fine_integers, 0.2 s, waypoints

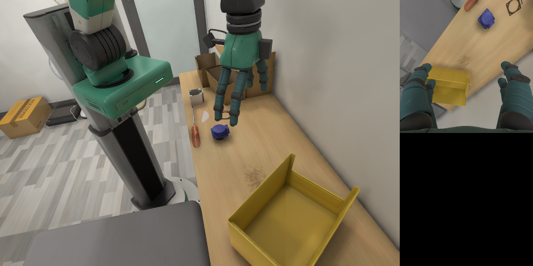R 518 40 255, 0 0 -100, 0 100 0, 126, tips 18 -74 147, 18 74 147, -18 74 147, -18 -74 147. Camera 703 -319 525, -51 55 -67, 80 59 -13
51778,3994,25509,8,-31414,1,12610,1842,-7381,14668,1842,7362,14674,-1842,7362,14674,-1842,-7362,14674

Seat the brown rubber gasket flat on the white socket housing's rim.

50653,5262,25156,626,-31407,1,10980,1842,-6181,14668,1842,6162,14674,-1842,6162,14674,-1842,-6162,14674
